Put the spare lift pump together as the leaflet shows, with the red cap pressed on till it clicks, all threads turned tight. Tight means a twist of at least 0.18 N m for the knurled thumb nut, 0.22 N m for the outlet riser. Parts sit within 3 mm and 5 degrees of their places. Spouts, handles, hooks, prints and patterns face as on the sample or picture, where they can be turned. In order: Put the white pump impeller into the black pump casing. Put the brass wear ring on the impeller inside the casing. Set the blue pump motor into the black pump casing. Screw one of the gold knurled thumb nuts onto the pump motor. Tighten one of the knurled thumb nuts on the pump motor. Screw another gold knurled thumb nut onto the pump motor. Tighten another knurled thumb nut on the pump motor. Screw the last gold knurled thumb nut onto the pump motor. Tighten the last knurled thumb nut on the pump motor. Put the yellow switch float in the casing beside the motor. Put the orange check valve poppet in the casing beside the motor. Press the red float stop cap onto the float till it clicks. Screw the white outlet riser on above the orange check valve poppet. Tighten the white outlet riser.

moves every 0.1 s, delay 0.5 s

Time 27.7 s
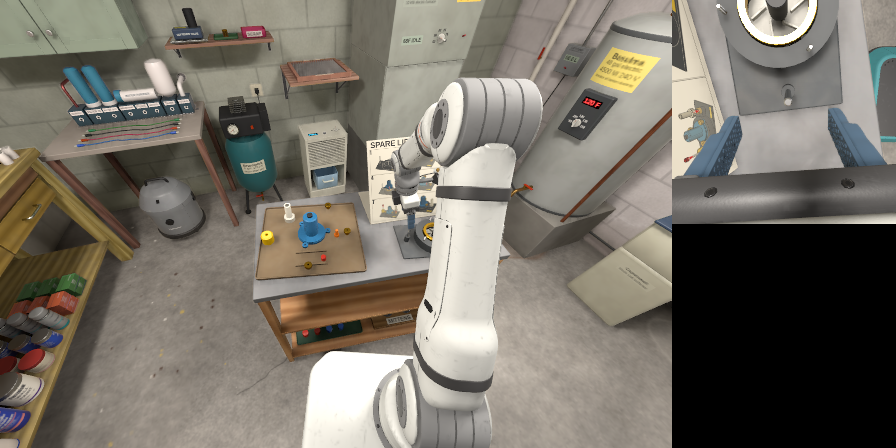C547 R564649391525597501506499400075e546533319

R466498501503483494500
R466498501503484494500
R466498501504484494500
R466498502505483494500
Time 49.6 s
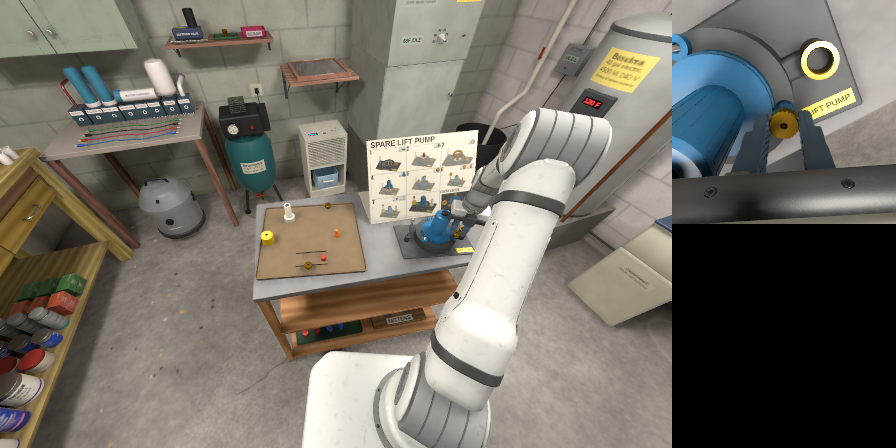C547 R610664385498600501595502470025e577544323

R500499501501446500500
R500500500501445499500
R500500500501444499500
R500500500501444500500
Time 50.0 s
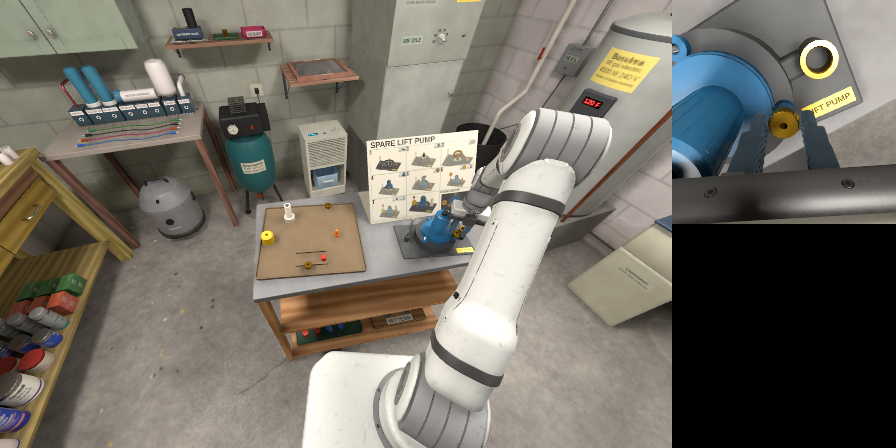C547 R610664384498600501598502479034e577544323

R500500500501444500500
R500500500502444499500
R500499500502444499500
R500499499501444499500
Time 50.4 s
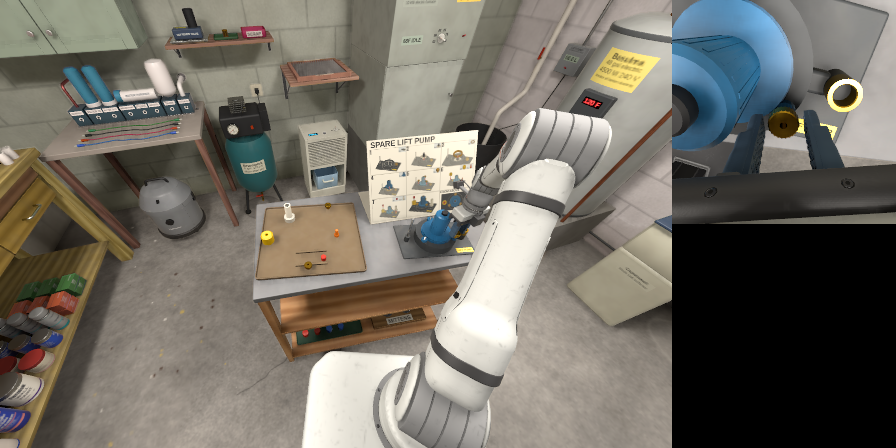C547 R610664385498600500588502548034e577544323

R500500500501444500500
R499500500501444500500
R500500500501444499500
R500500500501444499500
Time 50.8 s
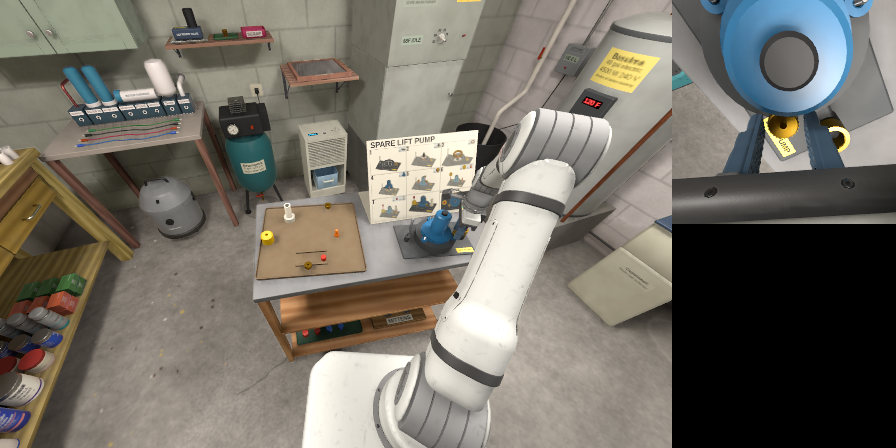C547 R610664385498600501523500597034e577544323

R500500500501445499500
R500500500501445499500
R500499500502444499500
R500499500501444500500
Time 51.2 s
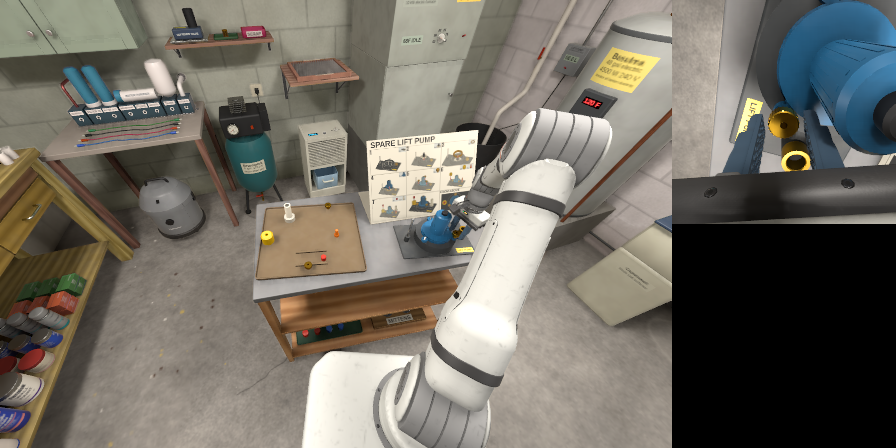C547 R610664385497600501435498576034e577544323

R500500499501444500500
R500500500501444499500
R500500500502444499500
R500499500502444499500
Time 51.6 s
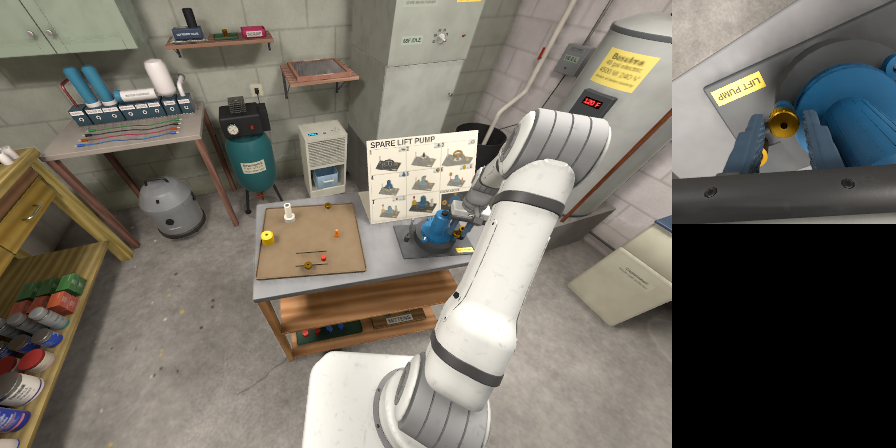C547 R610664385498600500401498514034e577544323

R500500499501444499500
R500500499501444499500
R500500500501444499500
R500500500501444499500
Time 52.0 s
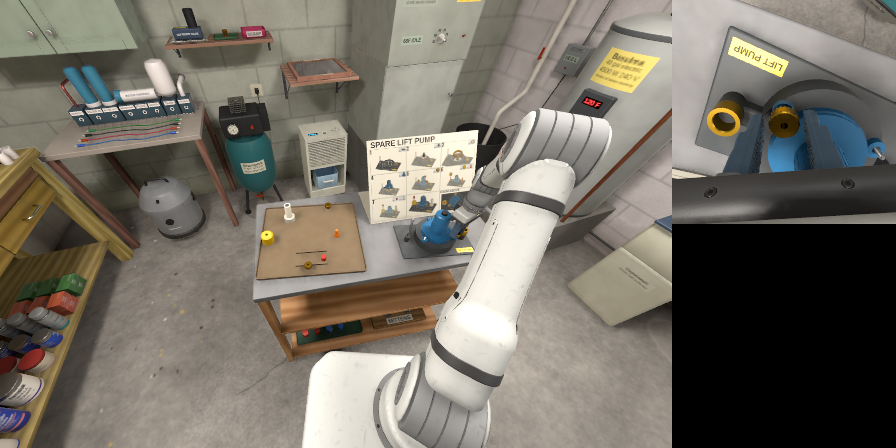C547 R610664385498600501423498436034e577544323

R500500500501444500500
R500500500501448500487
R500499500501465500500
R500499500501488500500
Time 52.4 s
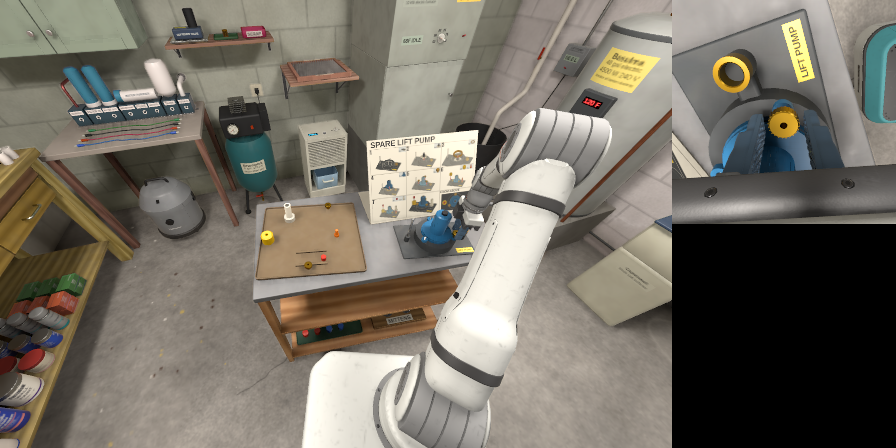C547 R610664385498600501506501400034e577544323

R500500500500518500500
R500500500499543500500
R500500500499554500500
R500500500499556501500
